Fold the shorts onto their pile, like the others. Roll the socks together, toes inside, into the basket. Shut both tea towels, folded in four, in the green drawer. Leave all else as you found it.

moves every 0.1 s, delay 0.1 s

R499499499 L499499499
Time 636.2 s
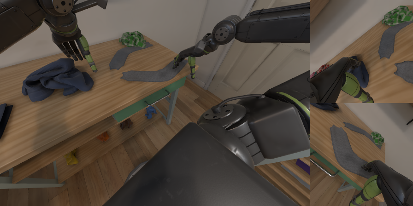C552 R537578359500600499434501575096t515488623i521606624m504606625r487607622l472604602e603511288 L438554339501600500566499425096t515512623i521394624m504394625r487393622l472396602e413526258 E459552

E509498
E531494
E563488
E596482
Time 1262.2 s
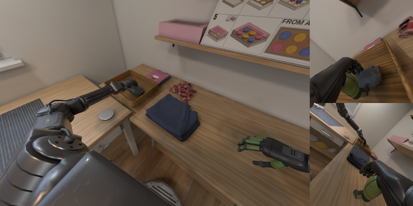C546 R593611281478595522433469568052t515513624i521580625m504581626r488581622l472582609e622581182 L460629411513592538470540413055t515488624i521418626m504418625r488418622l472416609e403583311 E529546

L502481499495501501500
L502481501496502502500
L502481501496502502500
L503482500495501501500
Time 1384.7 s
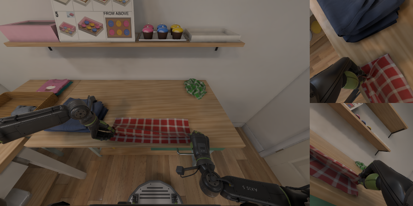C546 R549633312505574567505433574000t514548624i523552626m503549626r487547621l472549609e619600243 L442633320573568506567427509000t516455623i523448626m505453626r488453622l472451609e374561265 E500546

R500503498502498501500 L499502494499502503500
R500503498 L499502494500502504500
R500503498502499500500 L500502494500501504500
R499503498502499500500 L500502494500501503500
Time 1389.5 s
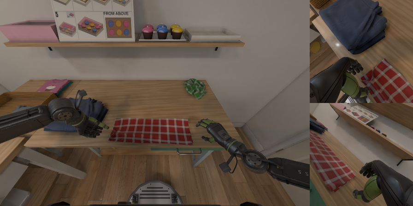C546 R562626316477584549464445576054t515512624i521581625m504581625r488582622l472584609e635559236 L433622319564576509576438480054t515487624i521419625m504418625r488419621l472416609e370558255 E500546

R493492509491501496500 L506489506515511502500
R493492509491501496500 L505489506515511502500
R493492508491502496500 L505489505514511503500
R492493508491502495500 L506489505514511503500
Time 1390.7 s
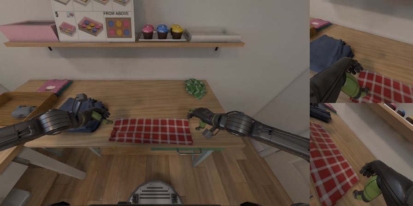C546 R551619325492598516455482587054t515512624i521581625m504581625r488582622l472584609e630571254 L442611328562576519549481415054t515488624i521419625m504418625r488418621l472416609e368558248 E500546

R486499498498493498500e495502514 L513499505508516506500e502498509
R486499498498493498500 L512499505508516506500
R487499498498494498500 L512499504508516506500
R486499498498494499500 L513500503507515506500
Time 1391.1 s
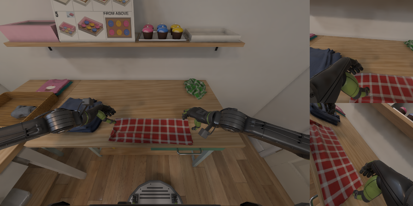C546 R545619324494599513447486583054t515512624i521581625m504581625r488582622l472584609e628572259 L447611330559579514531494405054t515488624i521419625m504418625r488418621l472416609e369557250 E500546

R486499498498493499500 L513499504507515506500
R487499498498493498500 L513499504508516506500
R487499498498493498500 L513499505508516505500
R486499498498493499500 L513499504508516505500
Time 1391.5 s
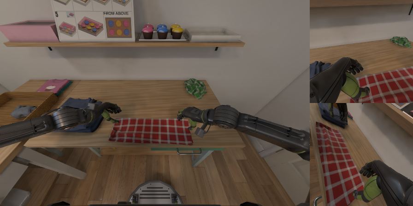C546 R540619324495599509438490578054t515512624i521581625m504581625r488582622l472584609e625574264 L452612332555583510508507401054t515488624i521419625m504418625r488418621l472416609e370558255 E500546

R486499498497493499500 L513498504508515506500
R486499499498493498500 L513498504508515506500
R486499499498493498500 L513499504508516506500
R486499498498493498500 L513499504508516506500
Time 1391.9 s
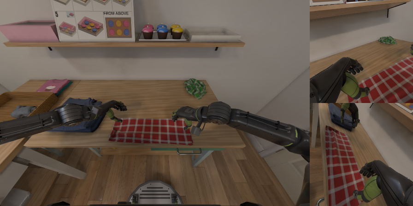C546 R534619323497600505430494571054t515512624i521581625m504581625r488582622l472584609e622575270 L458612334549587507483518403054t515488624i521419625m504418625r488418621l472416609e371558259 E500546

R487499498498494499500 L512499504508515506500
R486499498498494499500 L513499503508516506500e506491516
R486499498498493498500 L513499503507516506500e508488519
R486499498498493498500 L514500504507516506500
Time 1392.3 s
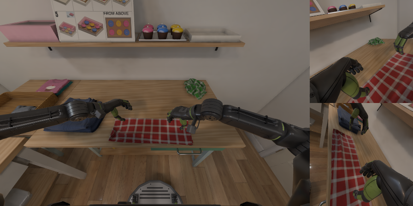C546 R528620323499600502423498564054t515512624i521581625m504581625r488582622l472584609e618577276 L463612336543590507459526413054t515488624i521419625m504418625r488418621l472416609e374556266 E500546

R485501496499492499500 L515504503505516506500
R484503495500490500500 L517506503504516507500
R483504494500490500500 L517507503503516507500e518490526
R483504494500490500500 L518508503503516507500
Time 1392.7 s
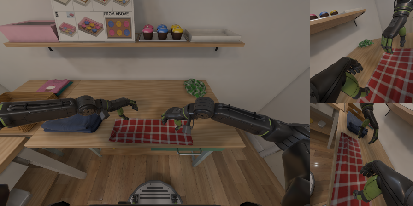C546 R521621321500600500415500553054t515512624i521581625m504581625r488582622l472584609e613578282 L470615338536593504437527427054t515488624i521419625m504418625r488418621l472416609e379550275 E500546

R482504494500490500500 L518508502502516507500
R482503495500490500500 L518507502502516507500
R482504494500490500500 L518508502503516507500
R483505494500490500500 L518507502503516507500
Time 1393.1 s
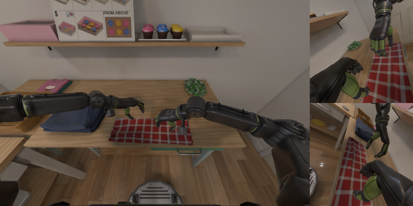C546 R513622319501600500408501540054t515512624i521581625m504581625r488582622l472584609e607580286 L477618339526597499419521445054t515488624i521419625m504418625r488418621l472416609e386551284 E500546

R483505494500490500500 L518507502503516507500
R483504494500490501500e487500510 L518508502502516507500
R482503494500490501500e486500510 L518508502502516506500
R482504494500490500500 L518507502503516506500
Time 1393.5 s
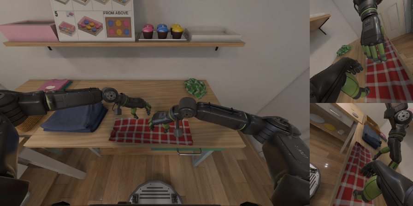C546 R505625317500600500403500525054t515512624i521581625m504581625r488582622l472584609e602581291 L484622340515599497406514467054t515488624i521419625m504418625r488418621l472416609e394555293 E500546

R482505494500489500500 L518508502503516507500
R484504494500490500500 L517508502502515507500
R491501496 L511504501501509504500
R497499498501498500500 L503500499501503501500
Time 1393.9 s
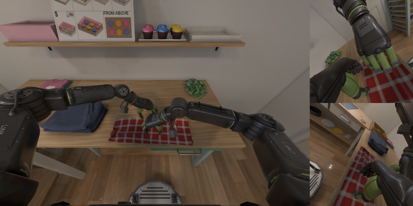C546 R498627315500600500401500511054t515512624i521581625m504581625r488582622l472584609e595583294 L491626341506600498401505490054t515488624i521419625m504418625r488418621l472416609e405558300 E500546

hold
hold
hold
hold
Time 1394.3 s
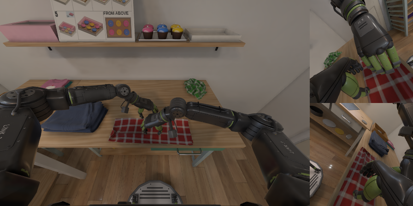C546 R498627315500600501400500510054t515512624i521581625m504581625r488582622l472584609e594583295 L491626341505600498401505491054t515488624i521419625m504418625r488418621l472416609e406558301 E500546

R501500500
L501499499
R501499499
hold
hold
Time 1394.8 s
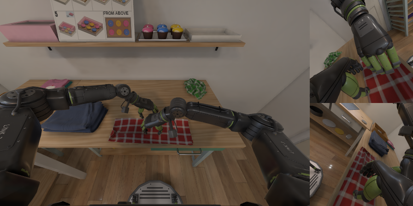C546 R498627315500600500401500510054t515512624i521581625m504581625r488582622l472584609e594583295 L491626341505600498401505491054t515488624i521419625m504418625r488418621l472416609e406558301 E500546

hold
R493501497500496500500 L507503500501507503500e514499508
R486503495500492500500 L514506501502512505500
R490502496 L511504501501509504500
R497500498500498500500
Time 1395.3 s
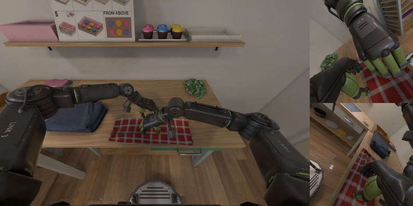C546 R495628314500600500400500504054t515512624i521581625m504581625r488582622l472584609e592583296 L494628342502600499400502500054t515488624i521419625m504418625r488418621l472416609e411558303 E500546

L500499499
hold
hold
hold
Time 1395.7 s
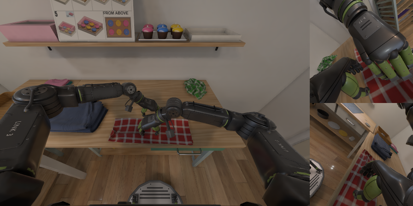C546 R494628314500600500400500503054t515512624i521581625m504581625r488582622l472584609e591584297 L495628342500600499400500503054t515488624i521419625m504418625r488418621l472416609e412558304 E500546

R500506499 L500505499
R500512499 L500511499501501501500
R500514498 L500514499
R500513497 L501513499
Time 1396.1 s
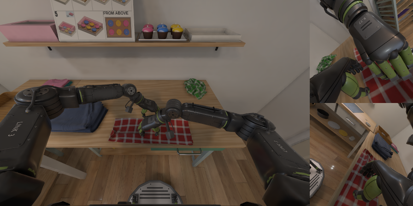C546 R494631314500600500400500503054t515512624i521581625m504581625r488582622l472584609e590585296 L495631342500600500400500503054t515488624i521419625m504418625r488418621l472416609e413560304 E500546

R500513497 L500513499
R500512498 L500512499
R500508499 L500507499
hold
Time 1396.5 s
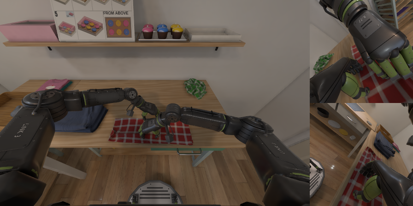C546 R494637313500600500400500503054t515512624i521581625m504581625r488582622l472584609e590588295 L495637342499600500400499503054t515488624i521419625m504418625r488418621l472416609e414563304 E500546

hold
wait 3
R499498498
hold
hold
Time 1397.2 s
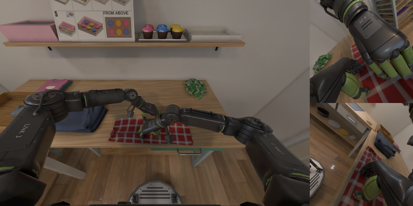C546 R494637313500600500400500503054t515512624i521581625m504581625r488582622l472584609e590588294 L495638342500600500400500503054t515488624i521419625m504418625r488418621l472416609e414564304 E500546

hold
R500500499 L500500499
R500501499 L500501499
R500502499 L500502499
R500502499 L500503499
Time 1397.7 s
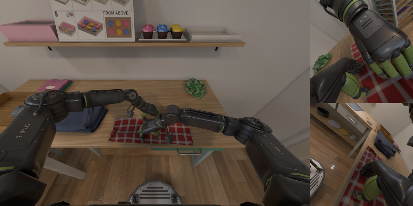C546 R494638313500600500400500503054t515512624i521581625m504581625r488582622l472584609e590588295 L495638342500600500400500503054t515488624i521419625m504418625r488418621l472416609e414564304 E500546

R500502499 L500503499
R500502499 L500502499
R500502499 L500502499
R501503499 L500503499
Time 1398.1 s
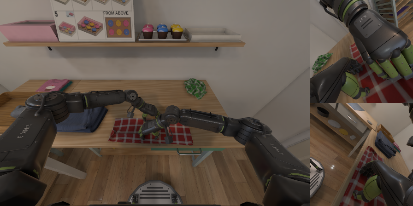C546 R493639313500600500400500503054t515512624i521581625m504581625r488582622l472584609e590589294 L495639342500600500400500503054t515488624i521419625m504419625r488418621l472416609e414565304 E500546

R501503499499500500500
Rm501501500 Li500499501
Ri501501501 L500503499
Rt499501500 Lt500499500
Li499498500m499500500
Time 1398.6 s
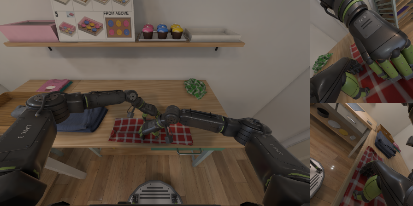C546 R494639314499600500400499503054t515512624i521581626m504581625r488582622l472584609e590589295 L495639343500600500400500503054t515488624i521420626m504419625r488418621l472416609e414566305 E500546

hold
Li499497500
Rt500505500i500495500m500495500r500495500l500495500 Lt500495500i500505500m500505500r500505500l500504500
hold
Rt500505500i500495500m500495500r500495500l500495500 Lt500495500r500505500l500504500
Rt500505500i500495500m499495500r500495500l500495500 Lt500495500i500505500m500505500r500504500l500504500
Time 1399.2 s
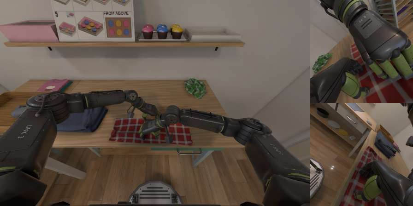C546 R493639314499600500400499503049t515514624i521579626m505578625r488578622l472580609e590589295 L495639343500600500400500503049t515486624i521422625m504422625r488422621l473419609e414566305 E500546

R501502499i500494500m499495500r500495500l500495500 Li500505500m500505500r500504500l500504500
Rt500504500i500494500m500495500r500494500l500495500 L499503498t500495500i500505500m500505500r500504500l500504500
Rt500504500i500494500m500495500r500494500l500495500 Lt500495500i500505500m500505500r500504500l500504500
R501503499t500505500i500493499m500495500r500494500l500495500 Lt500495500i500506500m500505500r500504500l500504500
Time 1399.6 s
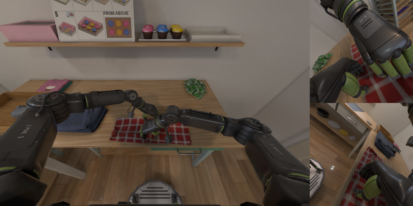C546 R493639314499600500400499503040t515518624i521575626m504572625r488572622l472574609e590589295 L495639343500600500400500503041t515482625i521425626m504428625r488427621l473424609e414566305 E500546

Rt500505500i500493499m500495500r500494500l501495500 Lt500495500m500505500r500504500l500504500
Rt500505500i500494500m500495500r500494500l501495500 Lt500495500i500506500m500505500r500504500l500505500
Rt500506500i500495500m500495500r500494500l500495500 Lt500494500i500506500m500505500r500504500l500505500
Rt500506500i500495500m500495500r500494500l500495500 Lt500494500i500506500m500505500r500504500l500505500
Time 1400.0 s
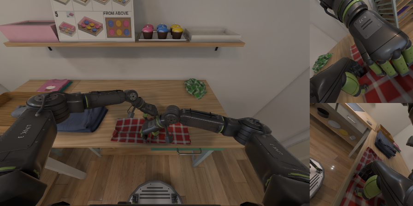C546 R493639314499600500400499503030t515522625i521568625m504565625r488564622l473567609e590589295 L495639343500600500400500503030t515478625i521431626m504434625r488432621l473429609e414566305 E500546

Rt500506500i500494500m500495500r500494500l500495500 Lt500494500i500506500m500505500r500504500l500505500
R501502498t500507500i500495500m500495500r500494500l500495500 Lt500494500i500506500m500505500r500504500l500506500
Rt500507500i500494500m500495500r500494500l500495500 Lt500494500i500507500m500505500r500504500l500506500
R501503499t501507500i500494500m500495500r500494499l500495500 Lt500493500i500507500m500505500r500504500l500506500
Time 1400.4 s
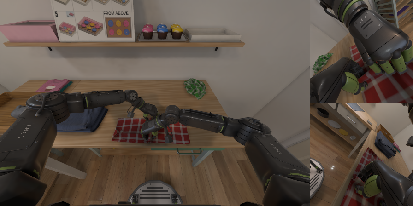C546 R493639313500600500400500503016t514529625i521562626m504558625r488556622l472560609e590589295 L495639343500600500400500503016t515470625i521438626m504441625r488438621l472437609e414565305 E500546

Rt501507500i500494500m500495500r500494499l500495500 L498503498t500493500i500507500m500505500r500504500l500506500
Rt500508499i500493500m500495500r500494500l500495500 Lt500493499i500508499m500505500r500504500l500506500
R501503499t500504499i500493500m500494500l500494500 Lt500493499i500508499m500506500r500504500l500506500
R501503499i500491499m500493499l500494500 L499503499t500493499i500508498m500506499r500504500l500506500
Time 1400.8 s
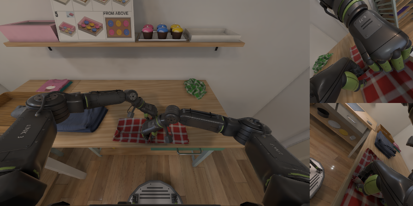C546 R493639314500600500400500503010t515531626i521557626m504555626r487550622l472554609e590589295 L495639343500600500400500503004t515464625i521445626m504446626r488443621l472444610e414565305 E500546

Rt500508498i500495498m501497498 Lt500497499i500502499m500506499r500504500l500505500
R502502498t502522494i499489496m501495497 Lt501484495i499510497m501505498r500508500
Rt504535487i498484493m501492495 Lt503471488i498517493m501508496
R501503499t505540482i498481491m501490495 Lt505462481i498522490m501510494
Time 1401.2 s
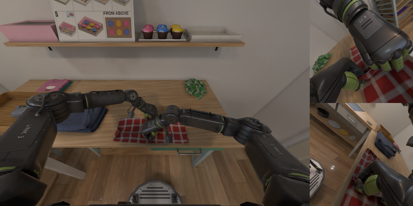C546 R493639314500600500400500503005t514532625i521552626m504552625r487548622l472549609e590589295 L495639343500600500400500503001t515464625i521447626m503450626r488449622l472451610e414565305 E500546

Lm501511494
hold
Lt505463482
Li498521490
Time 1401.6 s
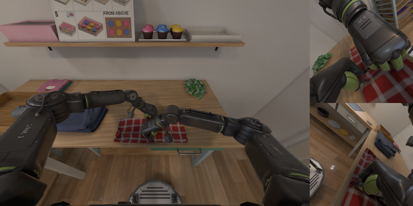C546 R493639314500600500400500503000t514536625i522551625m505552625r487548623l472548609e590589295 L495639342500600500400500503000t514463625i521449626m502449626r488453621l472451610e414565305 E500546

hold
Li498521490
hold
hold
hold
hold
L499503499
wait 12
L499502499
hold
hold
R500500497 L498499499
R499496497 L496495499
R497493498 L496491500
R497491498 L496489500
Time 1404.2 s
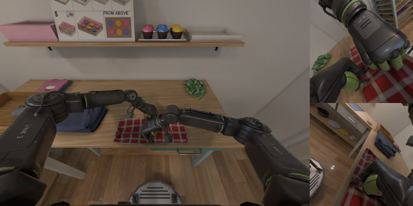C546 R493638313500600500400500503000t514536625i522551625m505552626r487548623l472548609e590589295 L494639342500600500400500503000t514463625i521449626m502449626r488453621l472451610e413565304 E500546

R497490498500501500500 L497489499500499500500
R496490498 L496489499
R490487498 L491486500
R485484499500500501500 L484483500
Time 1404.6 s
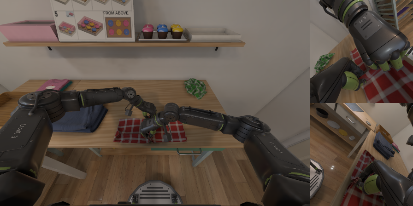C546 R492634313500600500400500503000t514536625i522551625m505552626r487549623l472548609e588587296 L493635342499600500400499503000t514462625i521449626m502449626r488453621l472451610e412563303 E500546

R481482500 L481481500
R481482499500500502500 L480481500
R482482498 L481481500e487489493
R482481499500500502500 L482481500
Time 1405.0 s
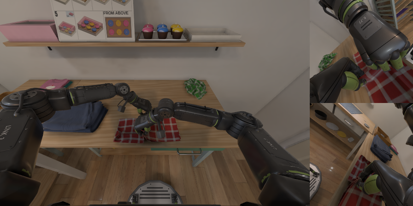C546 R484627313498600500400498503000t514536625i522551625m505552626r487549623l472548609e581585300 L484627342500600500400500502000t514462625i521449626m502449626r488453621l472451610e404558299 E500546

R482481499 L482481500
R482482499500500501500 L482481500
R482482499500500502500 L481481500
R482482499 L481480501
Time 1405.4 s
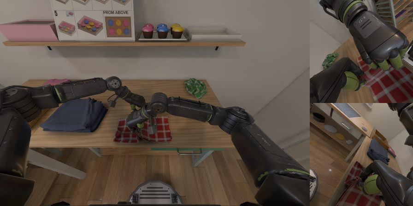C546 R476619314497600500400497503000t514536625i522551625m505552626r487549623l472548609e576583303 L477620342500600500400500502000t514462625i521449626m502449626r488453621l472451610e400555297 E500546

R483481499 L482481500
R483481499500500502500 L482481500
R482482499 L482480500e492491493
R482482499500500502500 L482481500e493491494
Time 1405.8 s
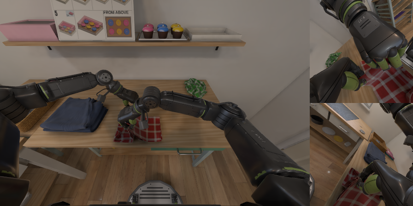C546 R469612314495600500400495503000t514536625i522551625m505552626r487549623l472548609e569579306 L469612343500600500400500502000t514462625i521449626m502449626r488453621l472451610e395553293 E500546

R482482499500501502500 L482481500
R483482499500501502500 L482481500
R483482499500500502500 L483481500
R483481499 L482481500
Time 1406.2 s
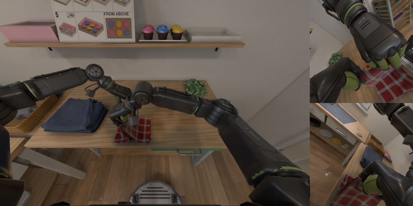C546 R459605314492600500400492503000t514536625i522551625m505552626r487549623l472548609e559576308 L460605343500600500400500502000t514462625i521449626m502449626r488453621l472451610e390550288 E500546

R483481499500500502500 L482481500
R483482499 L482481500
R485484499500500502500 L485483500
R487487498 L487486500
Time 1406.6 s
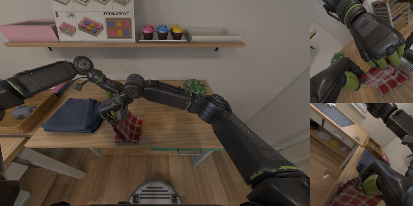C546 R453599314490600500401490503000t514536625i522551625m505552626r487549623l472548609e554572309 L453598343500600500400500502000t514462625i521449626m502449626r488453621l472451610e388549285 E500546

R488488499e490485503 L488487500
R488488499500500502500e492479504 L488487500e498494497
R489488498e493480502 L488487500
R488487498501500502500e493479501 L488487500
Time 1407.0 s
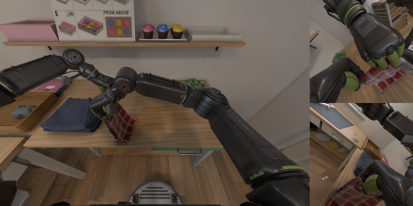C546 R447593315489599499401489503000t514536625i522551625m505552626r487549623l472548609e549565310 L448593343500600500400500502000t514462625i521449626m502449626r488453621l472451610e386546283 E500546

R488489499e491478501 L488489500
R489490499500500501500e492481500 L488488500
R490490498e492483500 L490489500
R492490498e493485498 L493489500
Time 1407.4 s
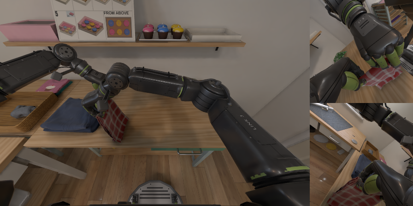C546 R441589315487599500401487503000t514536625i522551625m505552626r487549623l472548609e546557310 L442589343500600500400500502000t514462625i521449626m502449626r488453621l472451610e385545281 E500546

R494492498e493490499 L494492499e501498501
R494491499e493489499 L494490500e500498499
R497496498
hold
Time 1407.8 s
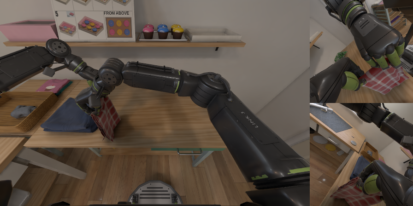C546 R438585315487599500401487503000t514536625i522551625m505552626r487549623l472548609e543551310 L439585344500600500400500503000t514462625i521449626m502449626r488453621l472451610e384543280 E500546

hold
hold
hold
L501498499
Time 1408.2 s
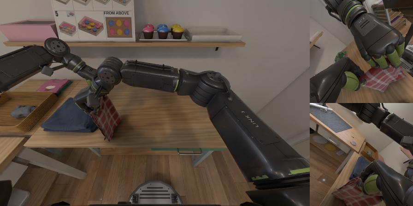C546 R437585315487599500401487503000t514536625i522551625m505552626r487549623l472548609e542550310 L438585344500600500400500502000t514462625i521449626m502449626r488453621l472451610e384543280 E500546

hold
hold
hold
hold
